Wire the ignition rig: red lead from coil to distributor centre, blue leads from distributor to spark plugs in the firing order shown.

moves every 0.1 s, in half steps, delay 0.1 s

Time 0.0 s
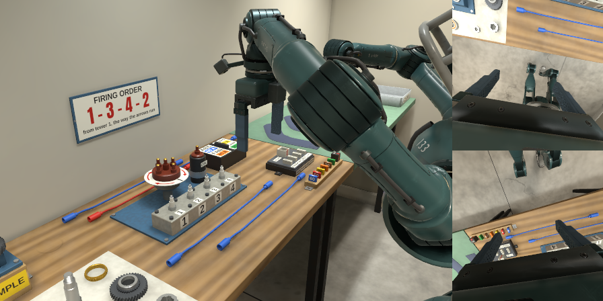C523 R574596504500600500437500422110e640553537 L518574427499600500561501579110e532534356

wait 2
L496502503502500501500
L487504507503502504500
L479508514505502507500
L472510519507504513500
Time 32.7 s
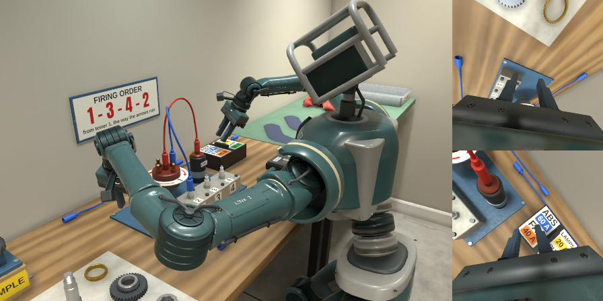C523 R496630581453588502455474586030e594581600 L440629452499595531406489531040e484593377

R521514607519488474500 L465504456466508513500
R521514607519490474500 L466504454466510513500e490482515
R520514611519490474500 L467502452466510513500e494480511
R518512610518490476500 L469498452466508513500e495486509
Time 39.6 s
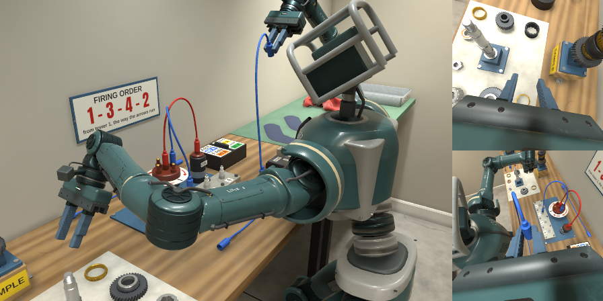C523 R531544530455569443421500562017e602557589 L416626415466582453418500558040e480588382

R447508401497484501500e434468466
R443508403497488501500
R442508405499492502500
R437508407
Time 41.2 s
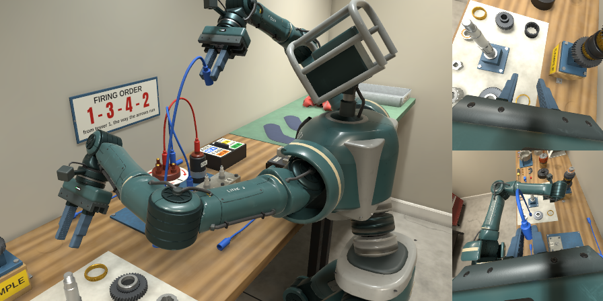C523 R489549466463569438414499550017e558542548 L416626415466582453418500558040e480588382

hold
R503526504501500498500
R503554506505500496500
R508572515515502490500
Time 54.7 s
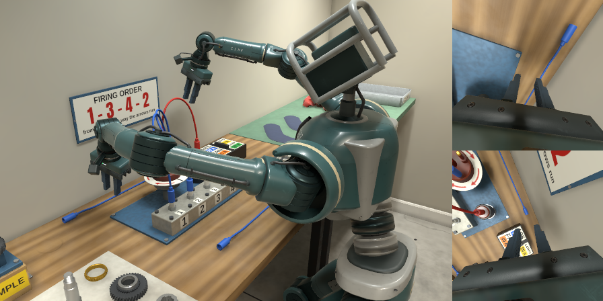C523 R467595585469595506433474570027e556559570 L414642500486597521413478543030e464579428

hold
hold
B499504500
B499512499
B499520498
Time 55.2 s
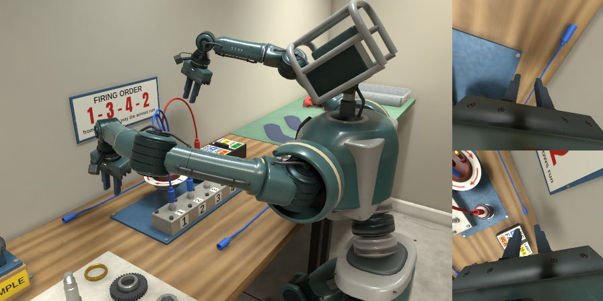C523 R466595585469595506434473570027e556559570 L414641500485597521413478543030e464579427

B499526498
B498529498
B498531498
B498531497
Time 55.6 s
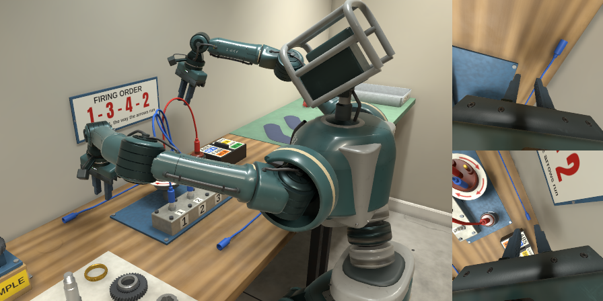C523 R462595576469595507434473570027e551559561 L409642492486597521413478544030e458579419

B499528498
B499523498
B499516499
B499508499
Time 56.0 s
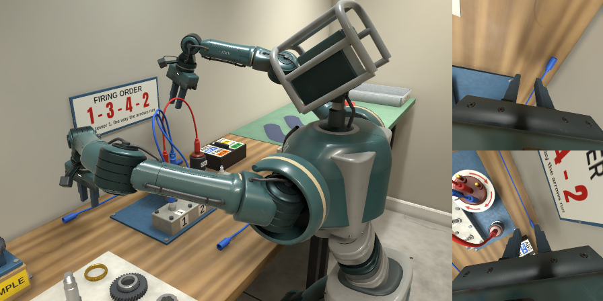C523 R456595567469595507434473571027e545559551 L402642482486597521413478544030e451579409

hold
hold
hold
hold
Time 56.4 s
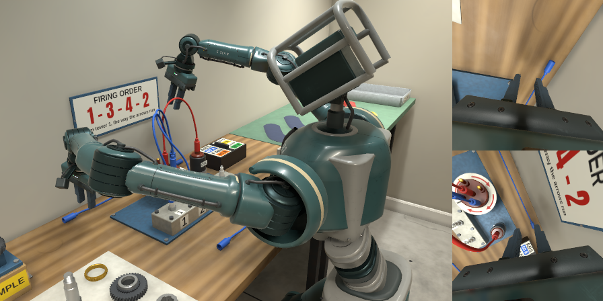C523 R455595565469595507435473571027e544559549 L401641481486597521413478544030e450579408

R499504502 L497500501
R499520515 L491502504497500501500
R498540529501500498500 L483504507496502503500
R496560541502498496500 L476506510494502503500
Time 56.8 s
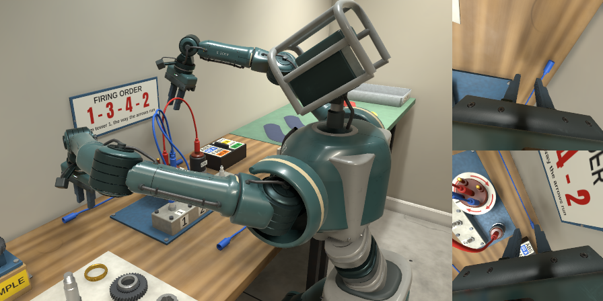C523 R455596566469595507435473571027e544560550 L400642481486597520413478544030e450580409

R496572550504498497500 L471506512490502506500
R502578556504498497500 L470504513489504508500
R509582555505498496500 L472504514489504508500
R514582553507498492500 L471504516488504509500
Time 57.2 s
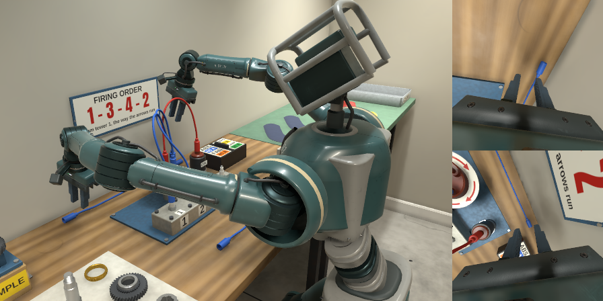C523 R455611577471595509433473569027e543567554 L395642483482597514415477548030e450581417

R520582552507496490500 L472502519486504508500
R522586548510496490500 L474498518486504508500
R518586542514494487500 L477496517489504508500
R496574520517492482500 L481500515490504506500
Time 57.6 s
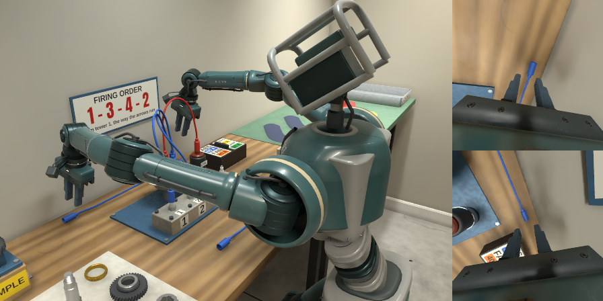C523 R459630588477596514429474566027e543576559 L388642487477597505418477553030e451584429

R473558499518492480500 L486506513490502506500
R462542486517492482500 L489514508493502505500
R466530484512494486500 L494516503495502504500
R480516487 L497512501
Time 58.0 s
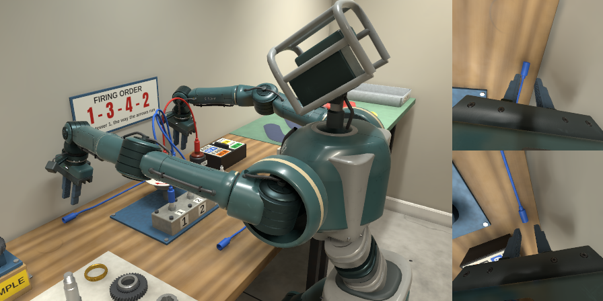C523 R455643589489596524422477558027e531586550 L385643490473596499420478556030e454587438

hold
R501498503502500501500
hold
hold
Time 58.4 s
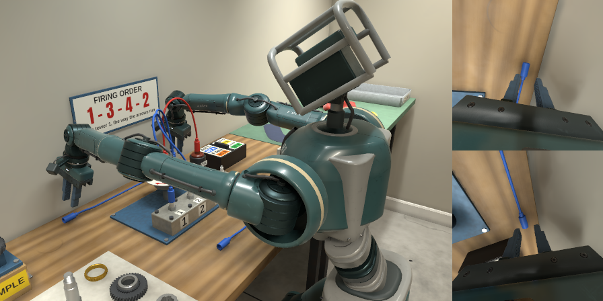C523 R453645588492596527421478557027e526591544 L385645490472596498421478557030e454588439

R502532505501500503500 L493526496500498500500
R505562512503498504500 L486552492
R502568513 L487560495
R499552506 L494552499
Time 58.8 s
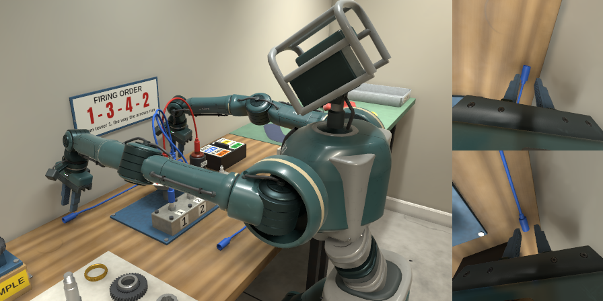C523 R453652589490596528421476556027e528592547 L383650489472596498420478556030e454591440

R500532500 L499532497
R500516500500500500473 L500514500500500500470
L500504500
R500504500 L500506500
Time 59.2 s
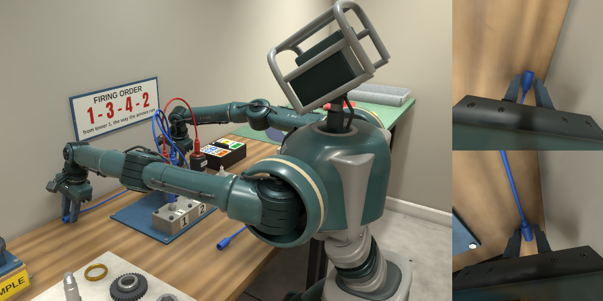C523 R453659590490595528421475556024e528596547 L382658489472596498420478556024e454596441

hold
R500502500500500500500
hold
hold
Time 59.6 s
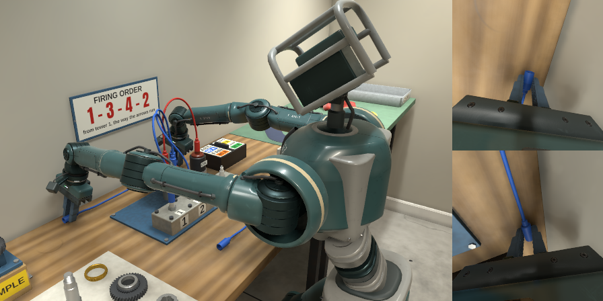C523 R453660590490595528421475556017e528596547 L383658489472596498420478556017e454596441

hold
hold
R502476496489498503500 L506476506507502490500
R506446494478494506500 L517448511516504484500
R515426497472490510500 L528426515520506479500
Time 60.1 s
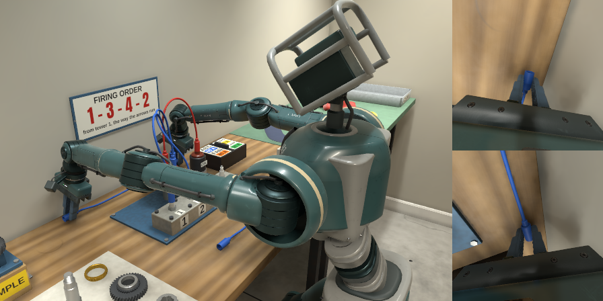C523 R453656589488597523420477556017e529595548 L383655490476597502420479556017e454596441

R528424499468490512500 L540422515522508476500
R534426500467490511500 L543424517526506473500
R538428498467488511500 L547428519526506473500
R538432493465488510500 L551432519523508474500
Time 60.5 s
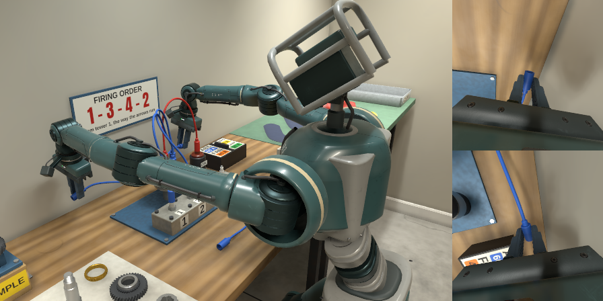C523 R459640589479598499418483554017e538587557 L392639493494598520419483556017e452588434

R538434493465490510500 L552434521523508474500
R535438490467490511500 L553436524523508474500
R533440486467490511500 L551438523524508472500
R530444482467488511500 L553440524526506473500
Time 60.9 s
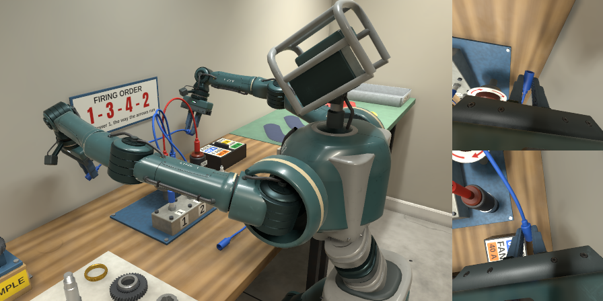C523 R467626587472592473415490551017e546583564 L403624498514592537420489559017e451584429

R528448481467488511500 L551442523525506475500
R526452478466490509500 L550444525523508474500e500494491
R522456476466490509500 L550444525523508474500e500494496
R518460471467488510500 L550446525523506474500
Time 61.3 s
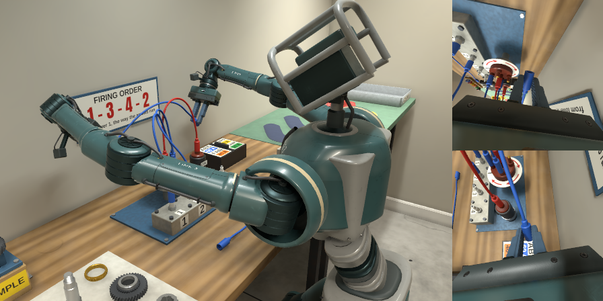C523 R473615583468579448412495547017e549583566 L414612504533579552421493561017e451583426

R516464466467488511500 L548450524523506474500
R519468460467490511500 L547454526526508473500
R521474457466490509500 L543458530526508473500
R523476449465488510500 L536462533523506474500
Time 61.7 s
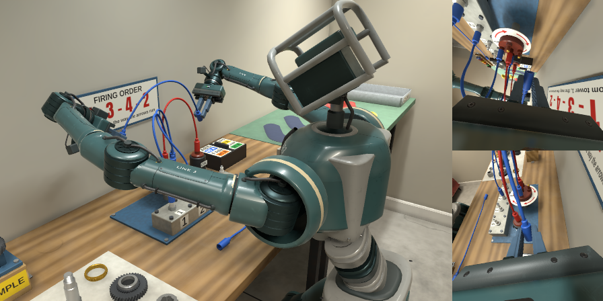C523 R477607575467561428408499540017e552586568 L425601510550560562423497564017e450584424

R527482437467488511500 L529468539523506474500
R530488428467490511500 L528474545525508475500
R528494419467490511500 L531480548525508475500
R524504413465490510500e550540520 L535492549523506474500
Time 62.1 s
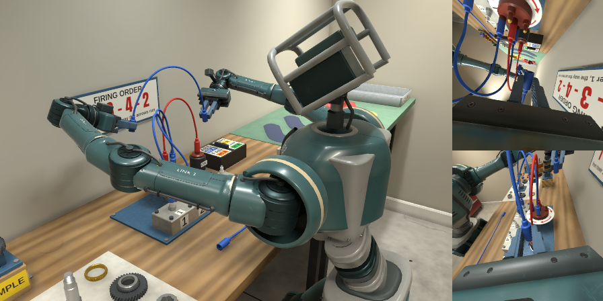C523 R483604561470538413405500533017e564593575 L432595519563537568427499568017e451589430

R523512408467490510500 L539504546522506476500
R525530409477492505500 L539518537517504482500
R529546418486496504500 L539534525510502490500
R531564435 L533554506
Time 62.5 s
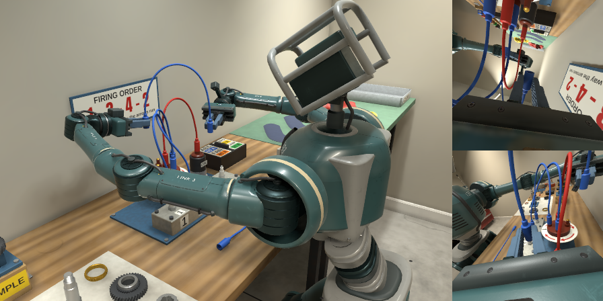C523 R488608541474518405404501526017e575601579 L440597528570517569430500571017e451597435

R529572454 L527568492
R523566474 L518568484e492532459
R515550490 L509556487
R508528498 L505534491
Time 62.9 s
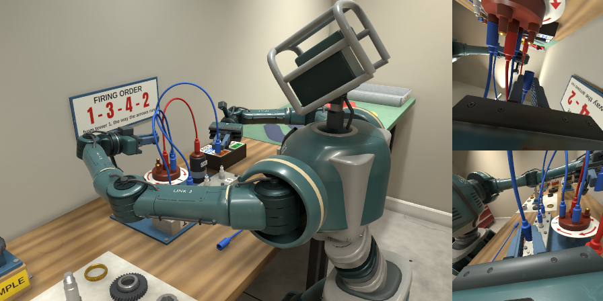C523 R494622533474516405404500527017e583609580 L446610526570516570430500571017e449605427

hold
hold
hold
R506516497 L503518495
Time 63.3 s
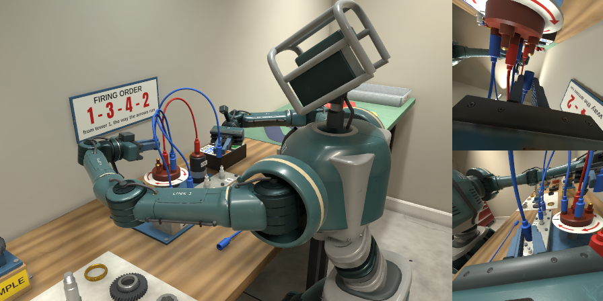C523 R495624532474517405404500526017e583610580 L446613526570516569430500571017e449607426

R515532494497500501500 L504534488
R512534495 L503534490
R504528497e503504499 L502528496
R500530500 L500530500
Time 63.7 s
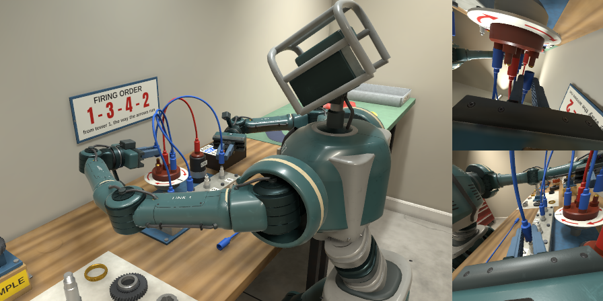C523 R497630532474515405404500527017e585612579 L447619524570516569430500571017e449610423

R499532502 L500532500
R500536500503500499500 L500536500497500501500
R498538499505502498500 L500542500494500503500
R497542501508502498500 L500544500493500505500
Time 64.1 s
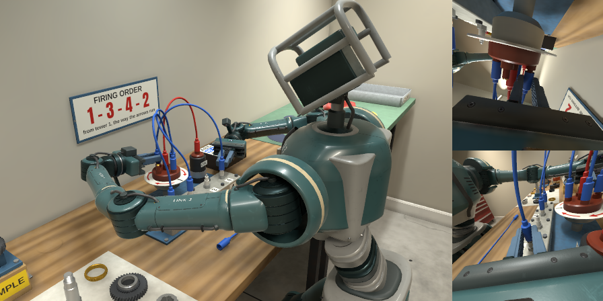C523 R497635531474515405404499526017e585614579 L447624524570515569430499571017e450613424

R497550501509500496500 L500552500490502506500
R497544501 L500552500
R497544501508500493500 L500546500
hold
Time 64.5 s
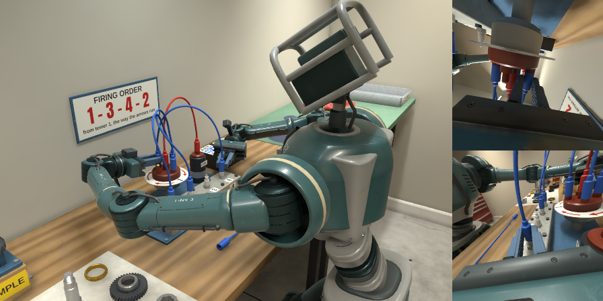C523 R497636531473515405404498527017e584615579 L447625524570516570430498571017e450614425

hold
R497530501507500495500 L500532500492502502500
R499516502505500496500 L500518500493502501500
R499506502503500495500 L498506499496502500500
R499498502502500496500 L498498499498502499500
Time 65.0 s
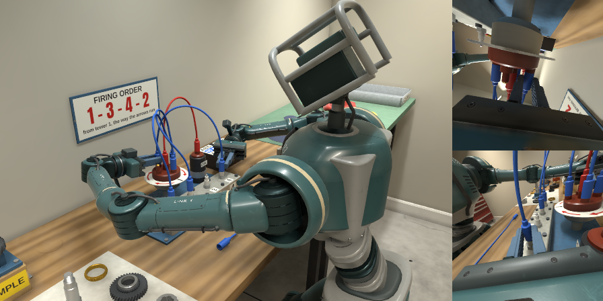C523 R497636531474515405404499526017e584615579 L447625524570516569430499571017e450614424

R499496502 L498496499498500499500
hold
hold
R499496502499502502510 L498494499500500500510
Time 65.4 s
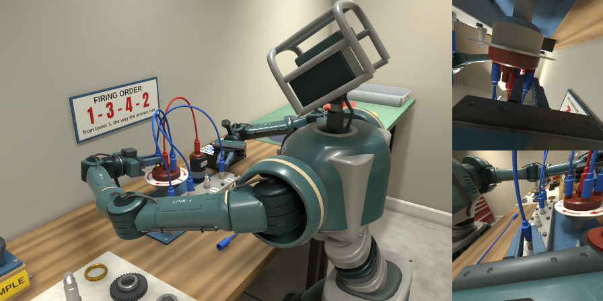C523 R497636531474516405404500526017e585615579 L447625524571516569430500571017e450614424

hold
R502500501500500500500
hold
R501502503501500498500 L497504496
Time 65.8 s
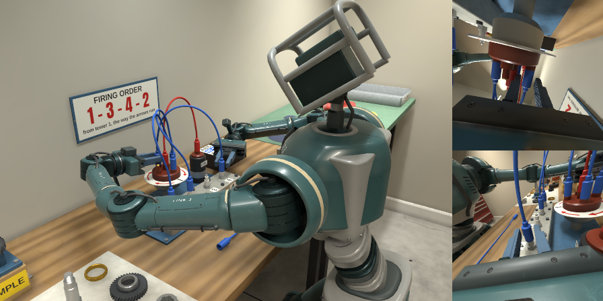C523 R497636532473516405404500527027e585614579 L447624524571516569430500571027e450613424

R507498517509502496500 L486498483493500505500
R512494532518502492500 L471492466486498513500
R517488532525502488500 L465480447478498520500e487450466
R521484525531504485500 L464474433474500522500e491438454
